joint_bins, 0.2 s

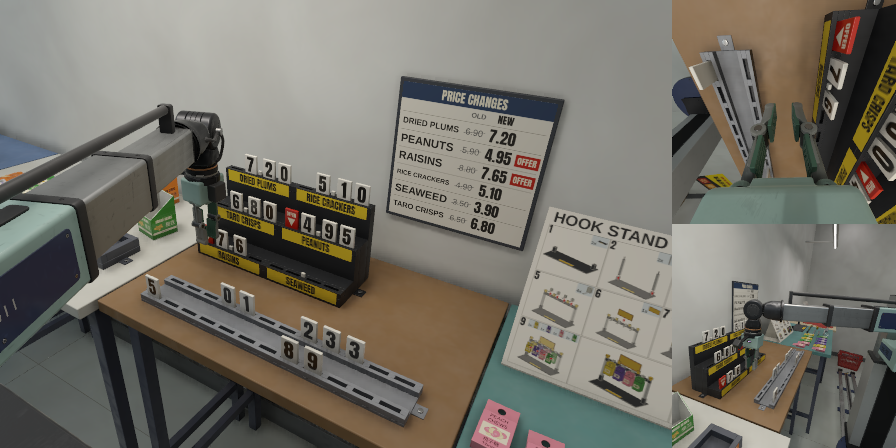R joints 67 89 148 148 0 -89 -66, 350 -694 117, 0 0 -100, -1 -100 0, 20. Torso joints 689. Base. Camera -296 -53 612, 41 -78 -46, -87 -49 5

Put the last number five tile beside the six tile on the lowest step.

119 126 114 114 128 130 137 53 128 128 128 128
